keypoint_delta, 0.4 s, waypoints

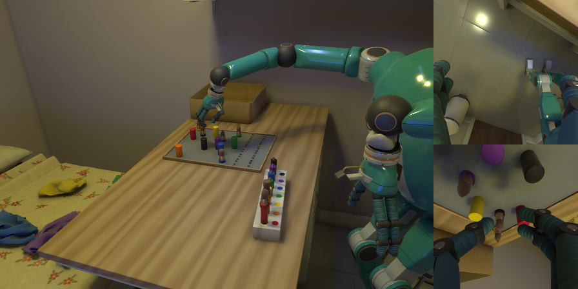R -56 519 1291, -23 90 38, -88 -2 -48, 28, tips 0 -23 145, 12 22 146, -12 22 146. L 290 456 544, 0 100 0, -8 0 100, 126, tips 0 75 145, 12 -74 147, -12 -74 147. Camera 1411, -2 44 90, 100 4 0

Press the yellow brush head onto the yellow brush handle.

R462532640473484522486487518t500500499i500500500m500500500 L500500500
